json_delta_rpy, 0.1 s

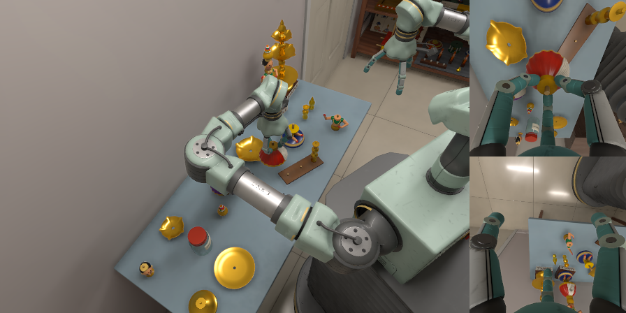R 429 -368 234, 0 0 -100, 0 100 0, 142, tips 0 -82 147, 71 41 147, -71 41 147. L 471 99 168, 0 0 -100, -54 -84 0, 28, tips 0 21 146, 19 -11 146, -19 -11 146. Base. Camera -74 477 1048, 54 -23 -81, -53 -84 -11

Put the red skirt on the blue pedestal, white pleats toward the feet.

{"right": {"position": {"x": -0.1, "y": -0.3, "z": 0.0}}, "left": {"position": {"x": 15.1, "y": -19.4, "z": 2.9}, "rotation": {"roll": -0.2, "pitch": -0.1, "yaw": -3.8}, "grip": 0.09}}
